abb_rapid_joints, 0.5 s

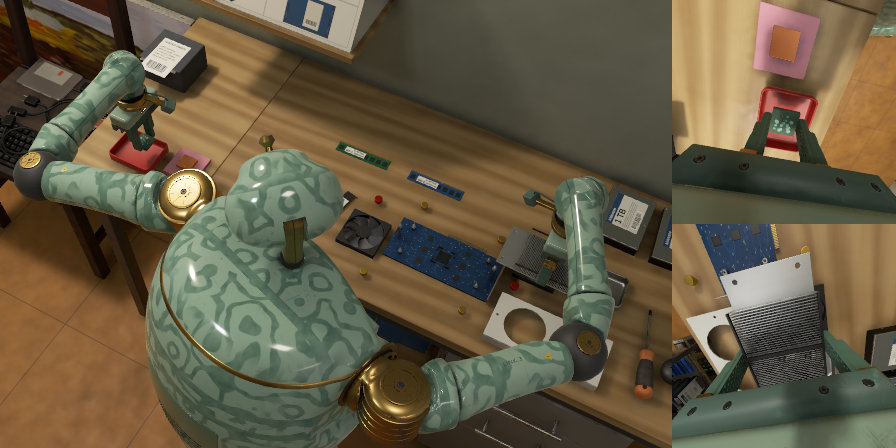R joints 97 31 -80 74 122 -117 -27, 619 -205 107, 0 0 -100, 95 31 0, 98. L joints 118 125 -103 107 118 -111 -54, 219 627 68, 0 -1 -100, -95 -32 0, 35. Torso joints 219. Base. Camera -265 -467 1419, 40 39 -83, 73 -69 2
T_ROB_R: MoveAbsJ [97.0,30.8,-79.5,73.7,121.5,-116.7,-26.8], vmax, fine, tool0;
T_ROB_R: g_MoveTo 97.8;
T_ROB_L: MoveAbsJ [117.8,125.4,-103.0,106.6,118.4,-110.9,-53.6], vmax, fine, tool0;
T_ROB_L: g_MoveTo 35.2;
Set_torso [218.6];
Set_base [0.0,0.0,0.0];

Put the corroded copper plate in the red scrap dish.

T_ROB_R: MoveAbsJ [97.2,30.9,-79.6,73.9,121.8,-116.9,-26.6], vmax, fine, tool0;
T_ROB_R: g_MoveTo 85.6;
T_ROB_L: MoveAbsJ [118.4,126.2,-102.7,103.3,117.8,-111.5,-57.3], vmax, fine, tool0;
T_ROB_L: g_MoveTo 29.1;
